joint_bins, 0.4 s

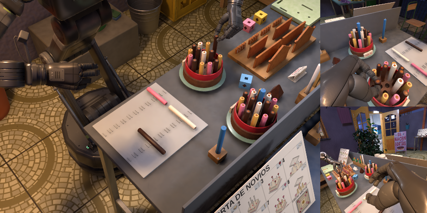R joints 24 64 -4 107 121 -63 5, 411 -246 1157, -15 78 -61, 88 39 28, 24, tips 15 27 124, 23 66 126, 7 66 125, -10 40 66, -21 39 60. L joints 46 67 -48 89 109 -58 0, 468 306 985, -24 -52 -82, -94 33 7, 3, tips 15 -32 124, 17 -55 125, 7 -45 63, -10 -43 56, -21 -40 52. Torso joints 353. Base. Camera 1104 -602 1932, -45 42 -79, 68 73 0

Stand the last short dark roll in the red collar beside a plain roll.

128 128 128 128 128 128 128 63 128 128 128 128 128 128 128 128 128 128 128 128 128 128 128 121 125 126 123 129 134 120 0 128 128 128 128 128 128 128 128 128 128 128 128 128 128 128 129 128 128 128
